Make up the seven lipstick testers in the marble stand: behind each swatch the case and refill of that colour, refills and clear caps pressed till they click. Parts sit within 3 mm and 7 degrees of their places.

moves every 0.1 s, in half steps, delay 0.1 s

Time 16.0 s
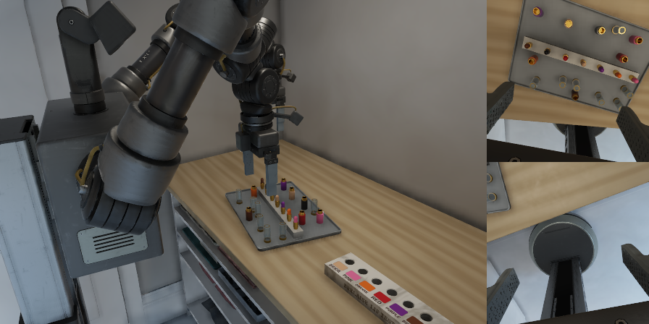C522 R506595451500600500537500407110e501490395 L520595559500600500537500407110e458515566

hold
R500496500 L500496500
R500486500e500486500 L500486500e500486500
R500470500e500470500 L500470500e500470500
R500454500e500454500 L500452500e500454500
R498442500e497448495 L498442500e498446498
R498440500e497448495 L498442500e498446498
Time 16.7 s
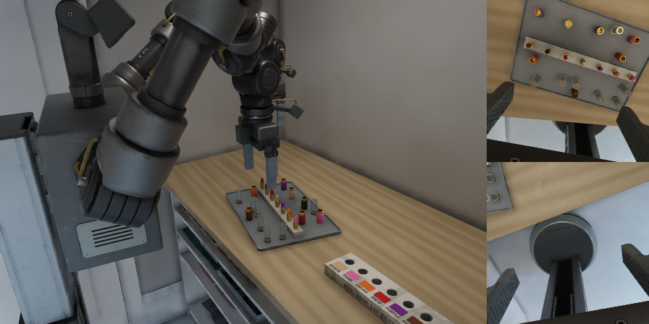C522 R506590451500600500537500407110e501485395 L520590559500600500537500407110e457510565

R500442500e497448495 L498444500e498448498
R500450500e498450500 L500448500e500450500
R500454500e500452500 L502452500e500452500
R500456500e502454500 L500454500e502454500
R500452500e500452500 L500454500e500454500
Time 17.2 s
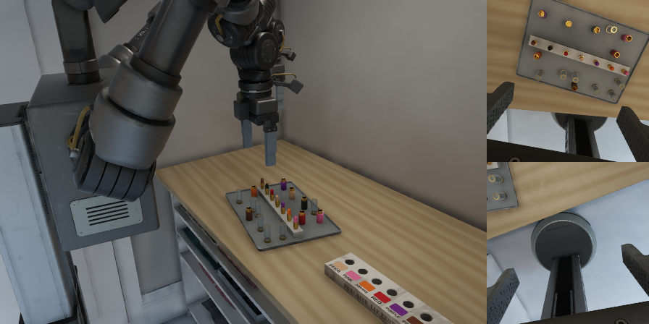C522 R506577451500600500537500407110e500473395 L520577559500600500537500407110e457498565

R500452500e500452500 L500452498e500452500
R498452498e500452500 L500452500e500452500
R498454498e502452500 L500454500e500452500
R500460500e505454505 L500460500e501456504
R500472500e507464507 L500474500e501466506
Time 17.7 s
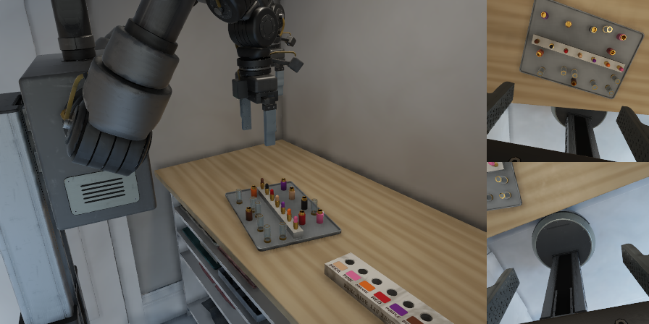C522 R506566451500600500537500407110e500462394 L520566559500600500537500407110e457487565

R500490500 L500488500
hold
hold
hold
hold
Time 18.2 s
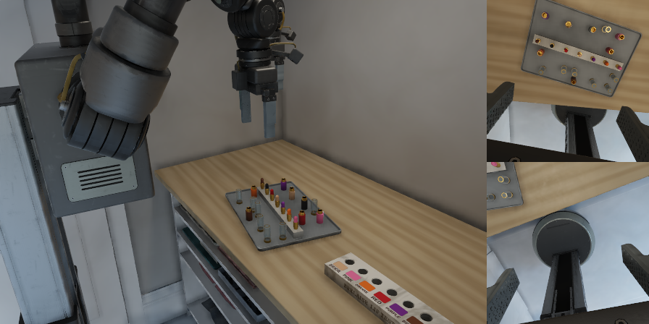C522 R506563451500600500537500407110e501458395 L520563559500600500537500407110e458483566

hold
B500500503
B500500511
B499500521
R499498504 L498500502 B498500532
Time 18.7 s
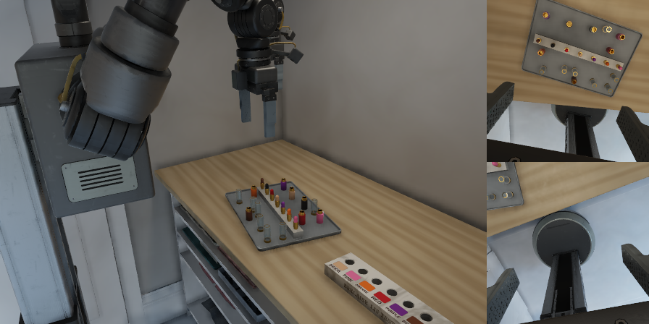C522 R506563451500600500538500408110e502458396 L519563559500600500538500408110e456483566

L495500503 B498500540
B498500550
L495500503 B498500557
B497500564
B497500570
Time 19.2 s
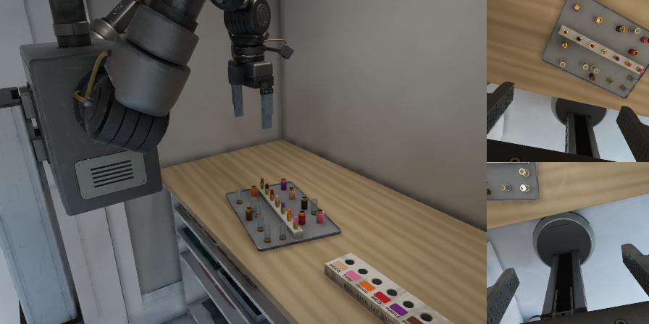C522 R503563466500600500552500414110e507458410 L499563574500600500552500414110e437483571

L498498500 B496500576
B496500579
B496500583
L496498499 B497500585
R500500500 B496500587
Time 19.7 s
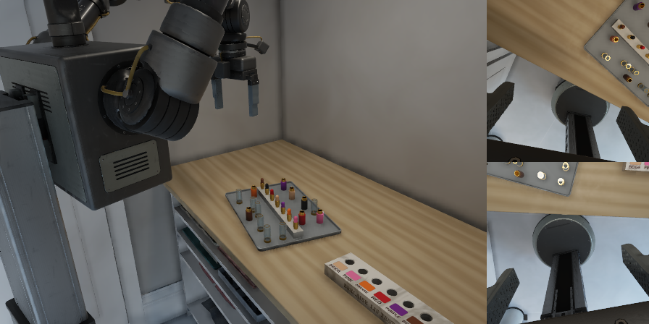C522 R493563489500600500573500431110e511458437 L459563593500600500573500431110e400483573

R500500500 B496500588
B496500587
B496500584
B496500580
B497500577
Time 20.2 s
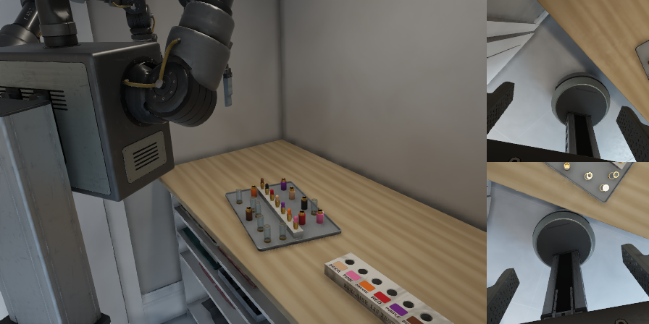C522 R474563511500600500590500456110e507458467 L411563600500600500590500456110e360483563

B497500571
L502500500 B497500563
B497500556
B498500548
R502500498 L504500499 B498500539
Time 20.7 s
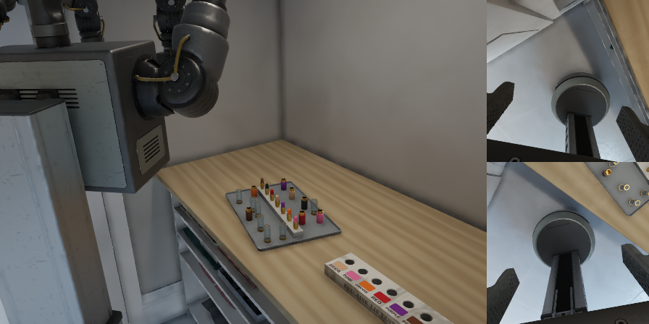C522 R454563524500600500598500479110e498458489 L372563595500600500598500479110e331483547

B499500530
B499500520
L504498501 B499500511
R504500499 L504498501
hold
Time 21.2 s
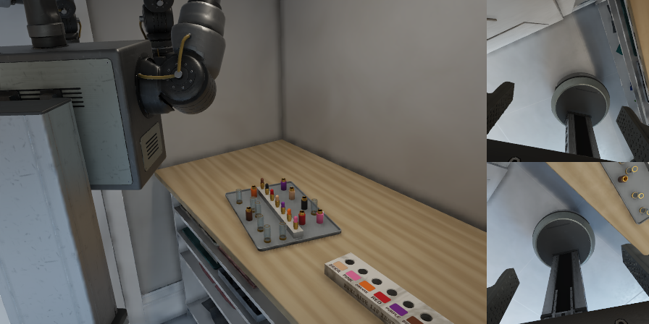C522 R446563528500600500599500489110e492458497 L357563590500600500599500489110e322483539

hold
hold
hold
hold
hold
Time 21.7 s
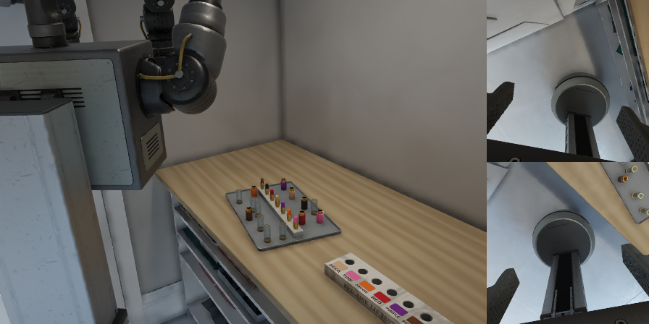C522 R446563527500600500599500489110e493458497 L357563590500600500599500489110e322483539

R500500500500502500500
R502502500500506502500
R502502502500512502500
R501504504500518502500
R501504506502524502500
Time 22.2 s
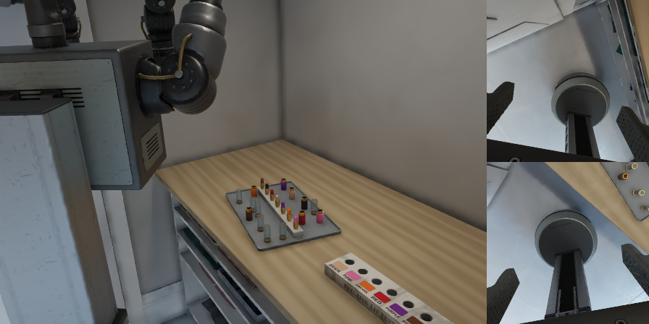C522 R446563528499600500599501484110e493458497 L357563590500600500599500489110e322483539

R501506506501528504500e520512512
R501506506501532506500
R503508507499538506500
R504508509499544506500e526520515
R504510511499548508500e531524518
